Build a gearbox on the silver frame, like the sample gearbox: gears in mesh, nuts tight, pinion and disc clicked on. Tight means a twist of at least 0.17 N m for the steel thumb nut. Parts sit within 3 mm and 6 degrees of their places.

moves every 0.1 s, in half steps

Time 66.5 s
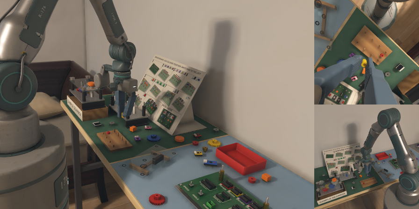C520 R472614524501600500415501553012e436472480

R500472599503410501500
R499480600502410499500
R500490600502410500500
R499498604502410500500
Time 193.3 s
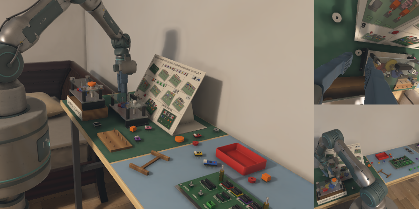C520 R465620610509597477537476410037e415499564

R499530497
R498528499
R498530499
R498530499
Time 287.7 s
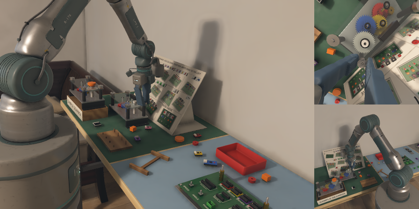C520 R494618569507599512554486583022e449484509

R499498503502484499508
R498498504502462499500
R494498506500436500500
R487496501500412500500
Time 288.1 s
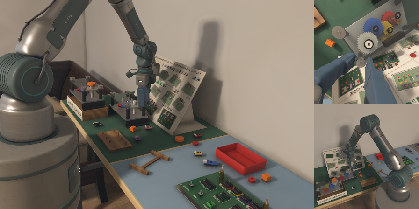C520 R493618570503599514522486596030e450484509

R483496499500394500500
R483496496502386500500
R483498493502384500500
R484498489502384501500
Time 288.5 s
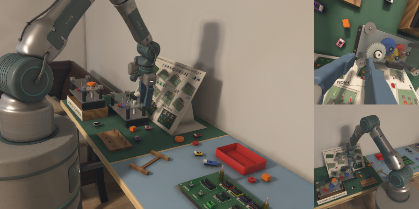C520 R490618569492599512444486582030e452485509

R486498488499386502500
R489496485499386502500
R492496483500386500500
R496496482500384500500
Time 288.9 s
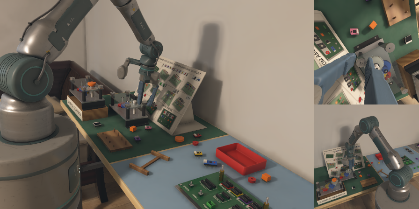C520 R488617567486599503404486523030e453488511

R498498482500384500500
R502498484500386500500
R505498485500386500500
R508498486500386500500
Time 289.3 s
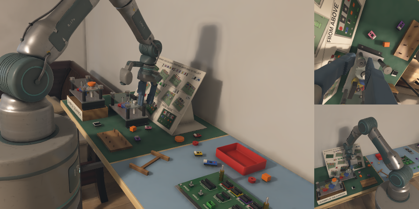C520 R489618564489599491426486435030e453489513

R509496487500386500500
R512496489500386500500
R512496493499390498500
R511498496499406498500
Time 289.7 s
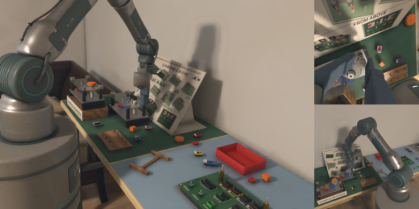C520 R492617562499599485497485401030e451489514

R508498499500430498500
R504496500500462500500
R500496500
hold
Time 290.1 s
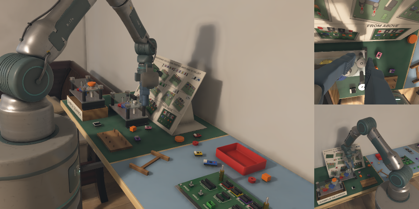C520 R493617563502599486521485403030e450489515

R498498498500500498500
hold
hold
R498498500500500500485
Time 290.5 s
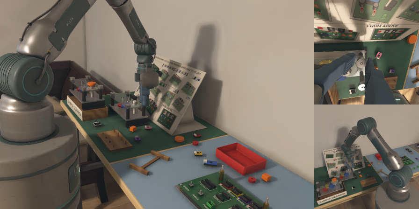C520 R493617563503599486521485403030e450489515

R498498502500504500500
R496496501500516500500
R495496497500534500500
R490496496500556500500
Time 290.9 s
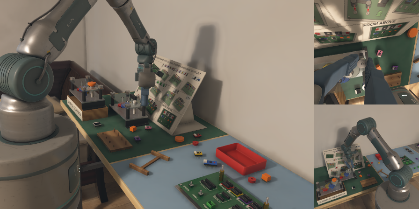C520 R492618563501599485504485401022e450489515

R488496499500576500500
R488496500500594500504
R486496502500604500500
R487496505500608500500
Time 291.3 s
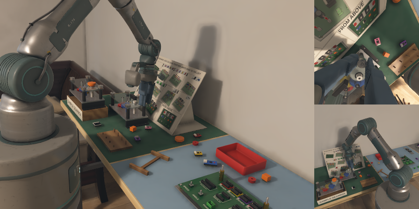C520 R490618563491599488439485422022e452490515

R488496507500610500500
R491496508500610500500
R493496510500610500500
R495496511500610500500
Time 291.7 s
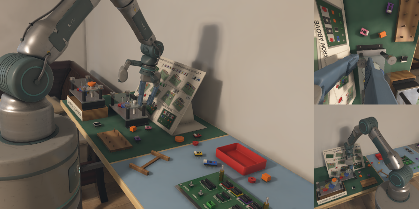C520 R489618565486599497403485481022e454489512

R500496512500610500500
R502496512500610500500
R504496511500610500500
R506496508500610500500
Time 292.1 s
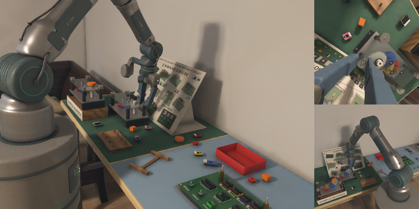C520 R490618568489599509426485565022e453487510

R507496507499610498500
R510496504500610497500
R511496502501610498500
R513496500500610500500
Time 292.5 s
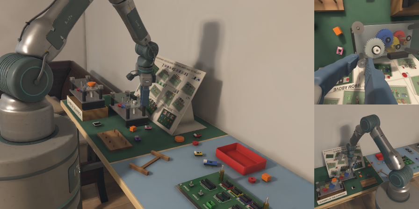C520 R492618569499599514496486599022e451485509

R510496498500606500500
R510496495502590498500
R507496494501568498500
R503496497502538499500
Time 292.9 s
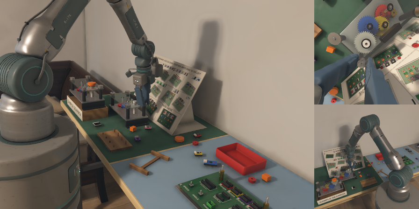C520 R494618569507599512552486584022e449484509

hold
R501496497500502500500
hold
hold
R500496500500494500515
